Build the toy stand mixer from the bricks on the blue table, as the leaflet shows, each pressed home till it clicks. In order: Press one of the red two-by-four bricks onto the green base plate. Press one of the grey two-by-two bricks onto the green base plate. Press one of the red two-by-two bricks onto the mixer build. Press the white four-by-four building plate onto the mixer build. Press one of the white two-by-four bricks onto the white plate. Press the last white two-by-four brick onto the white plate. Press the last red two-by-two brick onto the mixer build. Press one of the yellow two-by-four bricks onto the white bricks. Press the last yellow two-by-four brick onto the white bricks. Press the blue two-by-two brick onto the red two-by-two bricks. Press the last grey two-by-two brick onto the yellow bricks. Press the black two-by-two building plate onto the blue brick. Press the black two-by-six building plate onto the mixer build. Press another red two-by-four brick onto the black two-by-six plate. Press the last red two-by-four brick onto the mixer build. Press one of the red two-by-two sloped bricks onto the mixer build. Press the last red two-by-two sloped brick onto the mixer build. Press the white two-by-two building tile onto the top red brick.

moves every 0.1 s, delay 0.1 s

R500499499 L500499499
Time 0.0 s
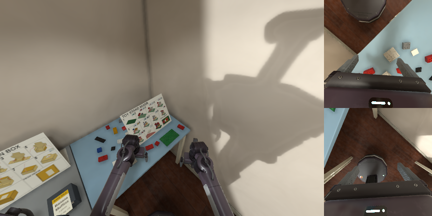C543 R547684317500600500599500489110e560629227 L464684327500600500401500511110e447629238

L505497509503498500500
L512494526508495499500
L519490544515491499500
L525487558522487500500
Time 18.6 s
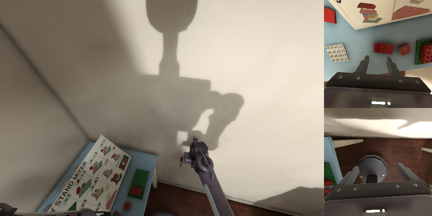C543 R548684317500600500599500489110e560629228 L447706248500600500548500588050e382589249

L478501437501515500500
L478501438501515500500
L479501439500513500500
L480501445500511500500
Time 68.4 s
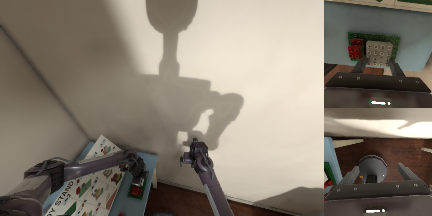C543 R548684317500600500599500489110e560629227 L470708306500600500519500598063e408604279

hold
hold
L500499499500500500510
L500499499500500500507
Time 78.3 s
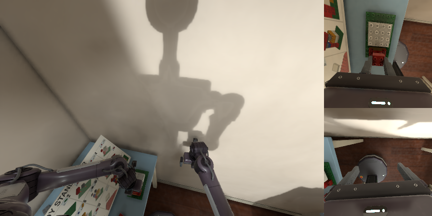C543 R548684317500600500599500489110e560629227 L463699291500600500598500482031e396599271

L500501499
hold
hold
hold
hold
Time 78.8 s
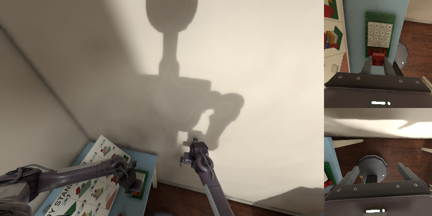C543 R548684317500600500599500489110e560629227 L463700291500600500598500482031e397599271

hold
hold
L500500499
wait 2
L499503499500501500500
L499507499
L500506499
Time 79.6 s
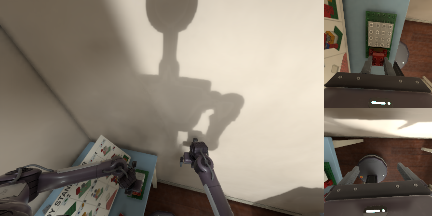C543 R548684317500600500599500489110e560629227 L463701291500600499598500481031e397599271

L500503499
L500503499
L501504499
L501506499
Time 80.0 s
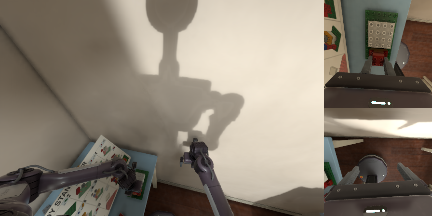C543 R548684317500600500599500489110e560629227 L463703291500600500598500481031e397600271

L501507499
L501506499
hold
L500502499
L500500499
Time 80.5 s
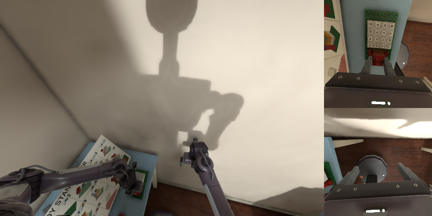C543 R548684317500600500599500489110e560629228 L463705291500600500598500481031e398600271

hold
hold
hold
L501500499500501500540
L501500499500501500540
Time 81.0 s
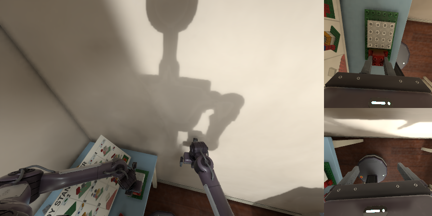C543 R548684317500600500599500489110e560629227 L463704291500600500598500481031e397600271

L501500498500500500540
L501500499500500500540
L500499499500500500533
hold
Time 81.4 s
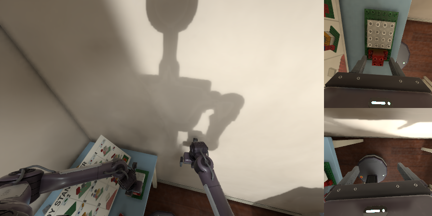C543 R548684317500600500599500489110e560629227 L463705291500600499598500480070e397600271

hold
hold
L501498499
L500488499
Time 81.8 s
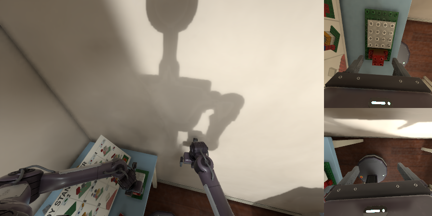C543 R548684317500600500599500489110e560629227 L463704291500600499598500480082e397600271

L497475501501501500500
L487462504501503500500
L477454507500505500500
L467451509499506501500
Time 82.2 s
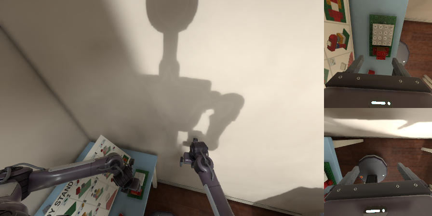C543 R548684317500600500599500489110e560629227 L459692292500600500597500477082e393595270

L462450511500507501500
L460449512500507500500
L460449512499508500500
L459450512499508500500
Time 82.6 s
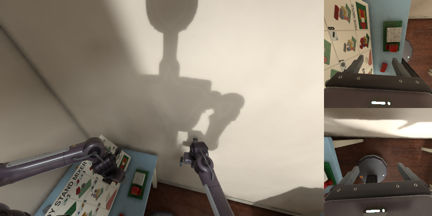C543 R548684317500600500599500489110e560629227 L442670297500600500594500467082e382578266

L458451512500507500500
L456454512500507501500
L453458513499507501500
L448466514499506500500
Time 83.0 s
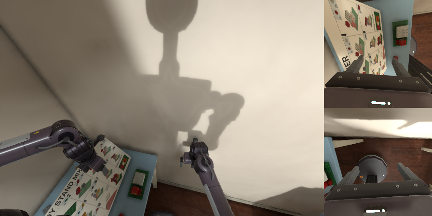C543 R548684317500600500599500489110e560629227 L423649303500600500590501456082e375559255

L443474515500506500500
L440484515500505500500
L439493515500504500500
L440506515500504500500
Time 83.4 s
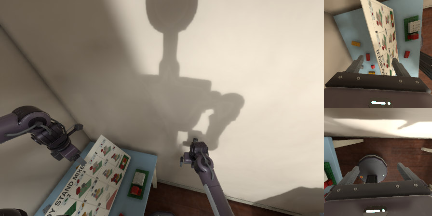C543 R548684317500600500599500489110e560629227 L397640311500600500586500449082e373548246

L443519515500504500500
L451535512500504501500
L461547510501504501500
L471555509501504501500
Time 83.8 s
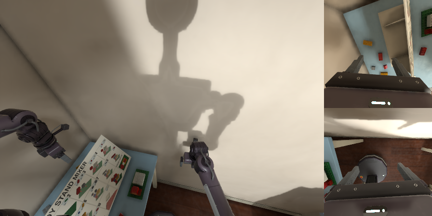C543 R548684317500600500599500489110e561629227 L374651317501600499583499444082e374551248

L478560507501503501500
L483562506501503501500
L486563505500504501500e515540527
L490564505500504501500e520542531
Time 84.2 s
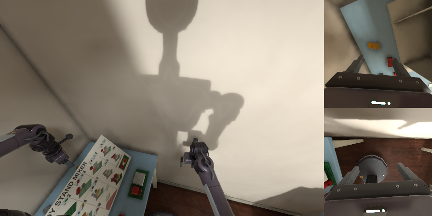C543 R548684317500600500599500489110e561629227 L364677321501600500580499440082e376565258

L492561506501503501500
L495553504501502501500
L498543502500502501500
L500528501
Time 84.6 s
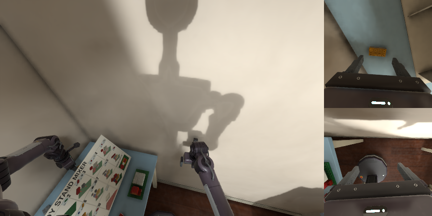C543 R548683317500600500599500489110e561629227 L359702323501600500577499437082e387583270

L501515500
L502505499
hold
L502499498501500500500
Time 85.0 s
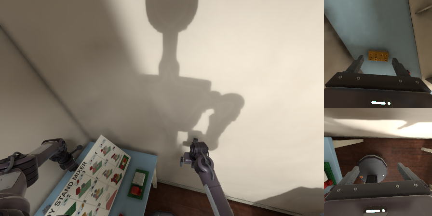C543 R548683317500600500599500489110e561629227 L359708323500600499577500436082e395591277

hold
hold
hold
hold
L502497498
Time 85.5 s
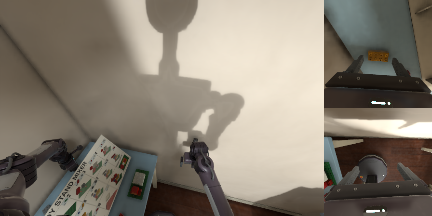C543 R548683317500600500599500489110e561629227 L359709323500600500577500436082e395591277

L502497498
hold
hold
L503499498501482499468
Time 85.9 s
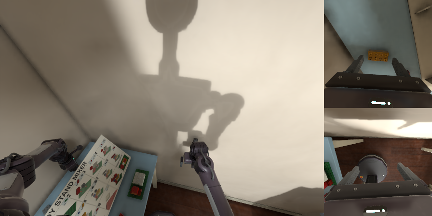C543 R548683317500600500599500489110e561629227 L359708323500600500577500436082e394591276

L504500498503464499500
L503500497504457499500
L502500498505457499500
L502500499505457500500
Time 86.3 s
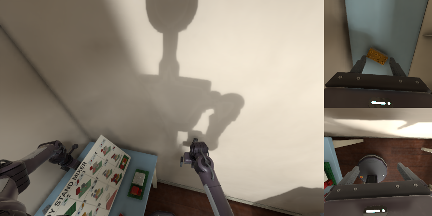C543 R548683317500600500599500489110e561629227 L360709323500600505598500483059e392591272

L502500499504457500500
L501500499504457501500
L501501499504458502500
L500501499504461502500
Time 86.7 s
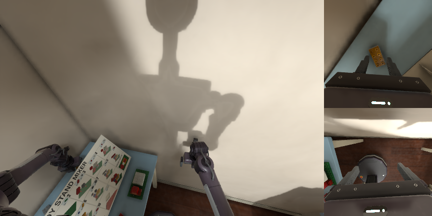C543 R548683317500600500599500489110e561629227 L360710323494599510589501546050e389592265

L500503498503467502500
L501509499502481501500
L501514499
L501509499500499500500
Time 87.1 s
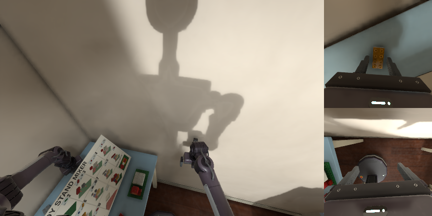C543 R548683317500600500599500489110e561629227 L360713323489599510564500577050e390595263

L501502499
hold
hold
hold
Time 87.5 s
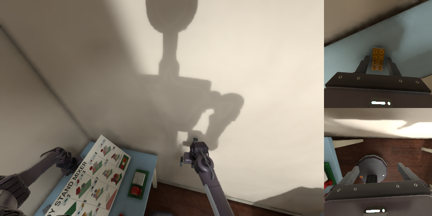C543 R548683317500600500599500489110e561629227 L360715323489599510564500577050e392597264

hold
L500499499
hold
hold
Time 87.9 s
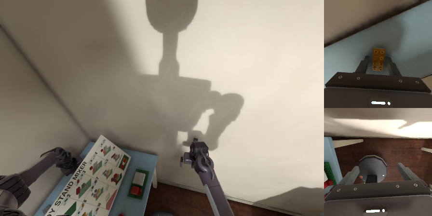C543 R548683317500600500599500489110e561629227 L360715323489599510564500577050e392597265

hold
L501498499500500501469
hold
hold
hold
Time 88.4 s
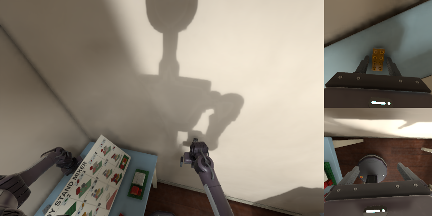C543 R548683317500600500599500489110e561629227 L360715323488599509564500577048e392597265

hold
hold
L501493498
L501482498
